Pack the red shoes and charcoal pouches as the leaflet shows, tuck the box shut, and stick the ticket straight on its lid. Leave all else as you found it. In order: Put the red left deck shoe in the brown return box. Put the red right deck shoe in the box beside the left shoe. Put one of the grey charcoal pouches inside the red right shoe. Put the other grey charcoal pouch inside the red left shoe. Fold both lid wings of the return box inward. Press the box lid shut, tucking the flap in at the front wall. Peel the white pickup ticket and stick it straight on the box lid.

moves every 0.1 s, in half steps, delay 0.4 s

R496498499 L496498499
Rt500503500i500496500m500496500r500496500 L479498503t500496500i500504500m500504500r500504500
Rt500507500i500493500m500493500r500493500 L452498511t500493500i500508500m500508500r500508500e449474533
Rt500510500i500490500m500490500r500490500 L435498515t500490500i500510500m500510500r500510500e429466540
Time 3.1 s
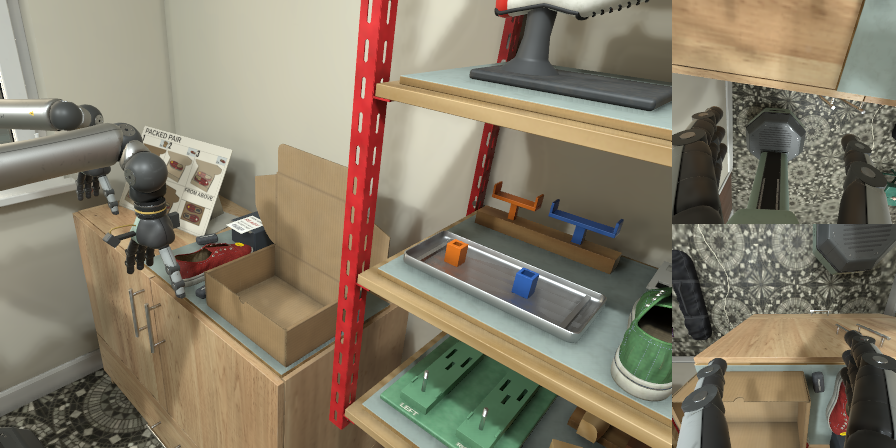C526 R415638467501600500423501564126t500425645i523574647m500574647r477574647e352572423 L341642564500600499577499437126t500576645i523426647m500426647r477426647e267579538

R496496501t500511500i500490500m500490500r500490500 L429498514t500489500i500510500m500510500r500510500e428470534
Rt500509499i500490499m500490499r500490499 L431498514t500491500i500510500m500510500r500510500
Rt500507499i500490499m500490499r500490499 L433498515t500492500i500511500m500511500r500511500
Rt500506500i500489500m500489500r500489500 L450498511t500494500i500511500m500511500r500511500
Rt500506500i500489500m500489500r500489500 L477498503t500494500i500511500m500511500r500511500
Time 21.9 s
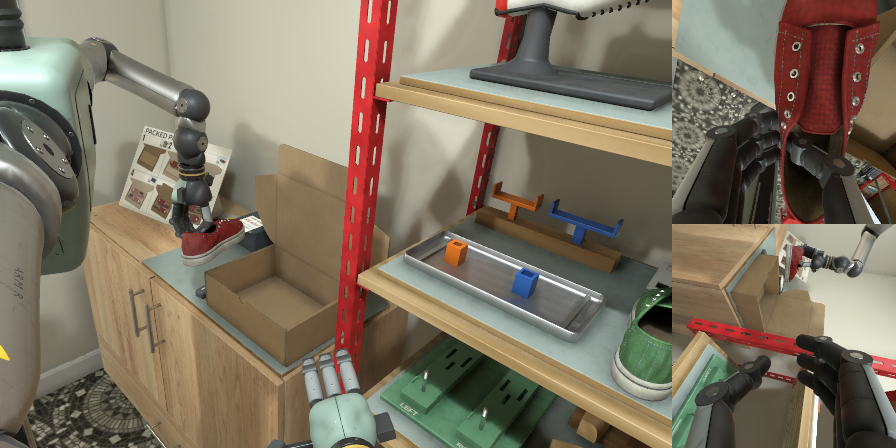C526 R506620377486517598474404513028t500476645i523522646m500522646r477522646e461550279 L424636511499600492598500480000t500506643i523486646m500489646r477492646e366543552

L605488456505450503500e638458467
L604496461506450501500e625470458
L607504466508450500500e616488454
L604514470508452500500e607504448
L603518473507456498500e596510445
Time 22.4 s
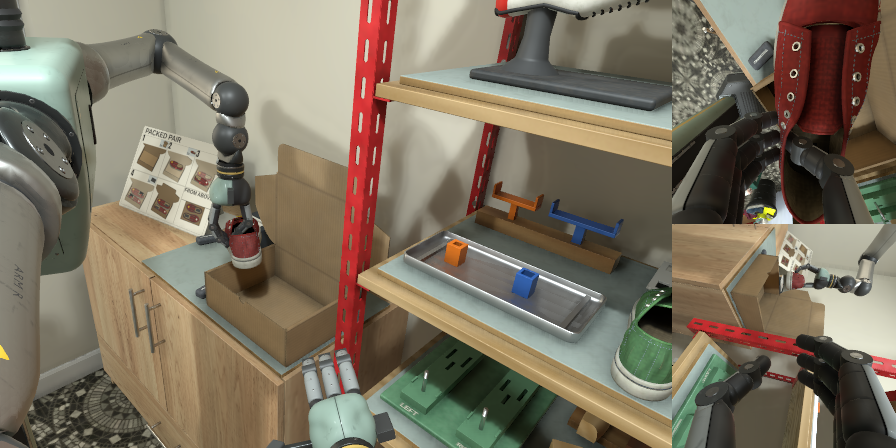C526 R506620377486517598474404513028t500476645i523522646m500522646r477522646e461550279 L452630496498600492596504529000t500506643i523486646m500489646r477492646e403535548

L592524479507462498500
L571522486507470498500
L537514492504482499500
L508502500
L495498503
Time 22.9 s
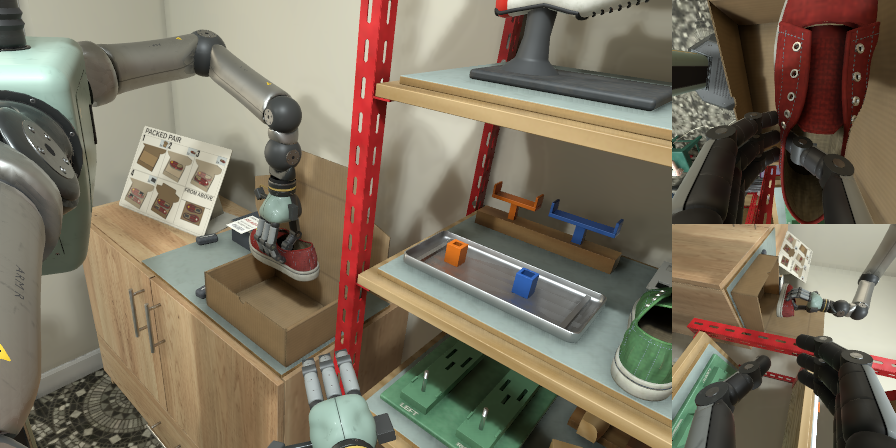C526 R506620377486517598474404513028t500476645i523522646m500522646r477522646e461549279 L481635488499600498574502567000t500506643i523487646m500489646r477492646e430536534

L495496503500500498500
L497502503t500476485i500517493r500515494
L501522504
L502546507
L502564509502502500500
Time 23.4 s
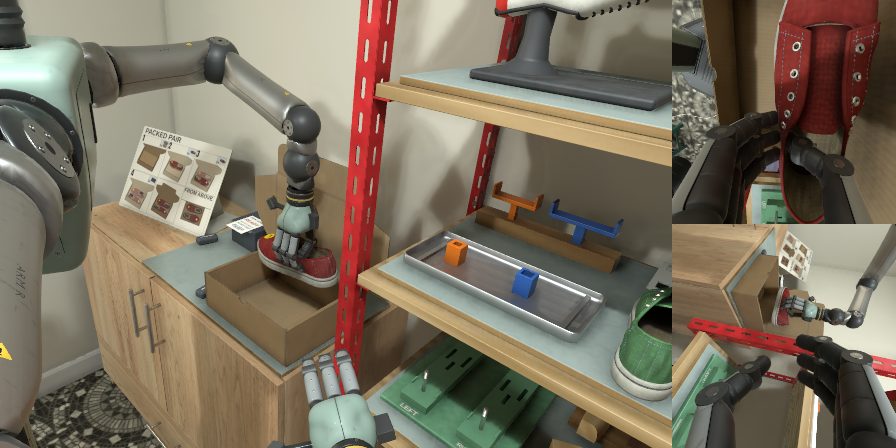C526 R506620377486517598474404513028t500476645i523522646m500522646r477522646e461549279 L486637488500600499569501573000t500506643i523486646m500489646r477492646e435537531

L504572509
L502572509
L502564509e512534486
L503558505e514530483
L501550502e510530486
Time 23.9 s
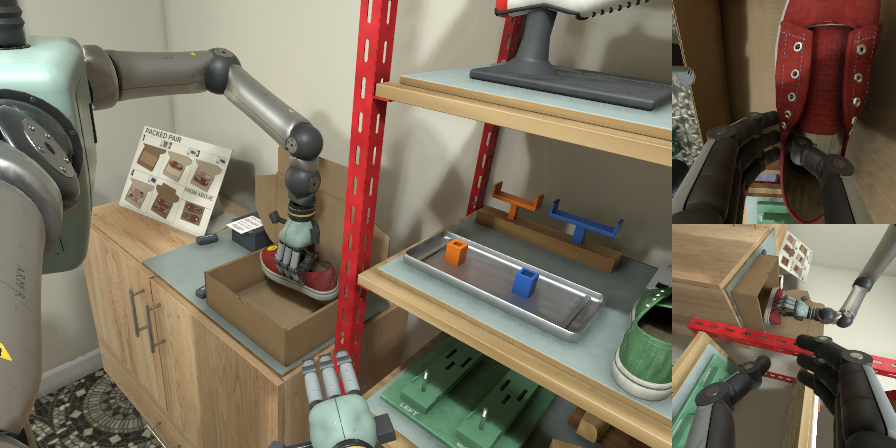C526 R506620377486517598474404513028t500476645i523522646m500522646r477522646e461549279 L487651489500600500569501572000t500506643i523487646m500489646r477492646e437546529

L500538502e504524491
L498526501t500481489i500513494m500512495r500512495e504516493
L498512501t500493497i500504499m500504499r500504499e503508495
Lt500501500i500499500m500499500r500499500e503500497
hold
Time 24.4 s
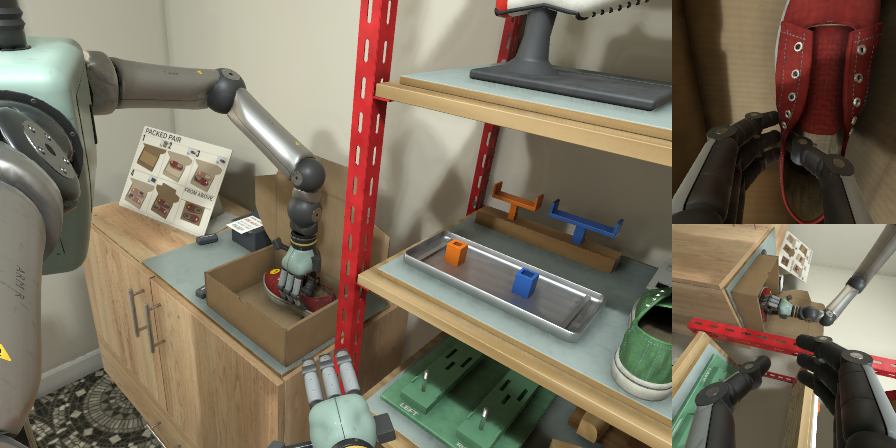C526 R506620377486517598474404513028t500476645i523522646m500522646r477522646e461549279 L489667491500600500569501572000t500506643i523487646m500489646r477492646e439554526

Lt500499499i500498500m500499500r500500499
Lt500499499i500498500m500499500r500500499
Lt500501499i500496500m500497500r500498500
Lt500509499i500493500m500493500r500493500
Lt500514500i500492500m500491500r500490500
Li500495500m500494500r500493500
